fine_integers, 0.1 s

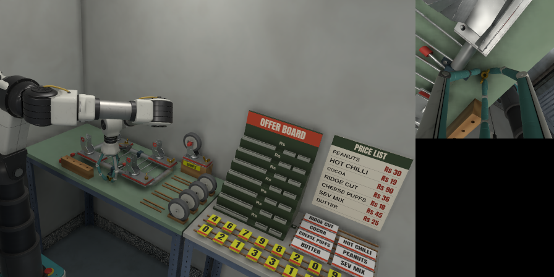R 398 -146 12, 0 0 -100, -99 -16 0, 26, tips 0 -19 199, 17 9 199, -17 10 200. Base. Camera -636 -1120 981, 81 39 -45, 49 -86 13
39778,-14604,1186,23882,-20359,-44,2569,0,-1914,19948,1656,931,19940,-1689,996,19960,0,0,0

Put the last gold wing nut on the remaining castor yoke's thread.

39789,-14654,1082,23879,-20350,-29,1620,0,-1414,19948,1256,731,19940,-1279,698,19961,0,-4,0
